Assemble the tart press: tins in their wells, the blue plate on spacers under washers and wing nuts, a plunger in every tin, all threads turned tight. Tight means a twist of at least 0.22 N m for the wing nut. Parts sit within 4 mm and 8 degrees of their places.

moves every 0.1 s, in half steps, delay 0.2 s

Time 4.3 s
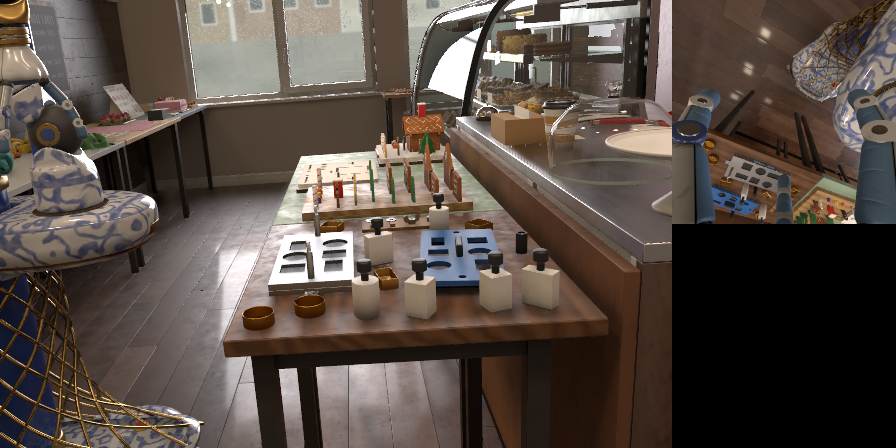C516 R366530514500600499505501600142t500418647i571541647m429541647e314458576

hold
R500494500
R500480500e500482500
R500466500e500464500
R500460500e500454500
R500468500e500464500
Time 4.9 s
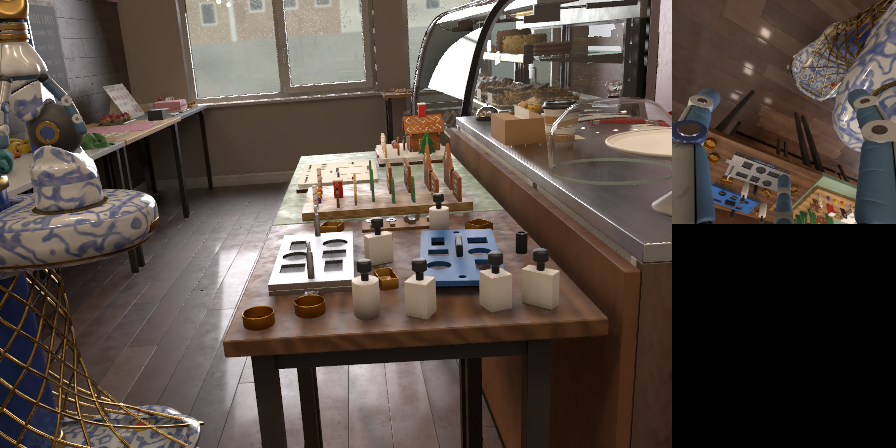C516 R366527514500600499505501600142t500418647i571541647m429541647e314457577

R500482500e500480500
hold
hold
hold
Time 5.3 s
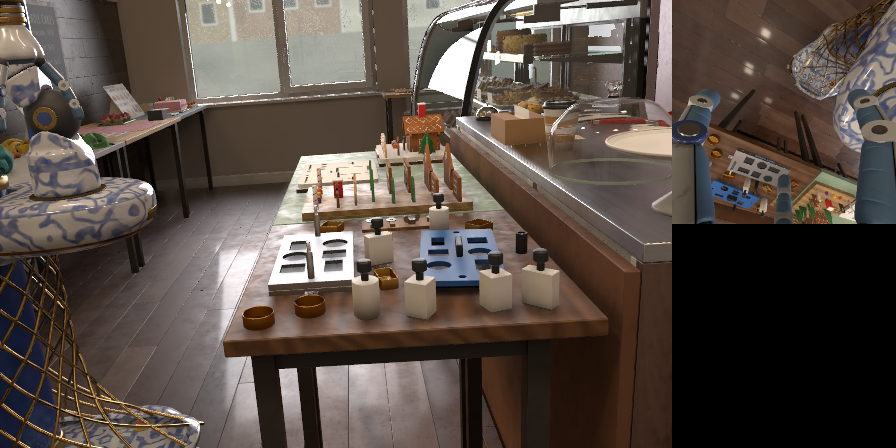C516 R366522514500600499505501600142t500418647i571541647m429541647e314450576

B504498500
B511494500
B521488500
B531483500
B539479501
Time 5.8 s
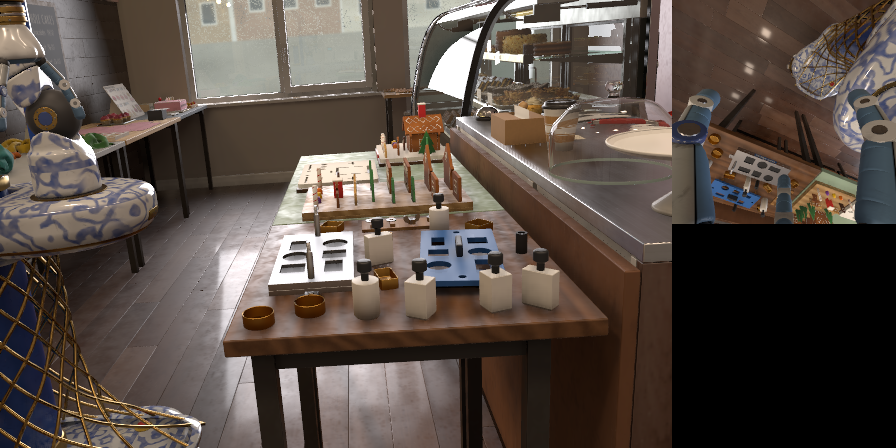C516 R367521514500600499505501600142t500418647i571541647m429541647e315450575

B544476501
B547474501
B549472500
B550472500
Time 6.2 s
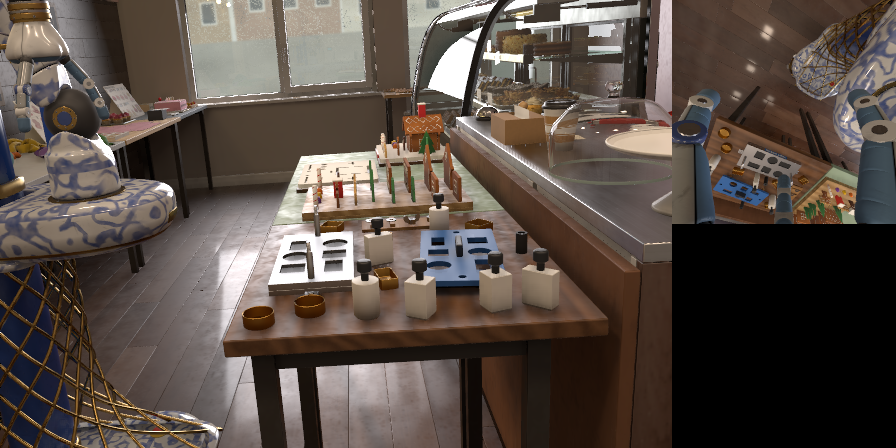C516 R382521505500600499505501600142t500418647i571541647m429541647e330450567

B547474500
B543477501
B536481501
B528485500
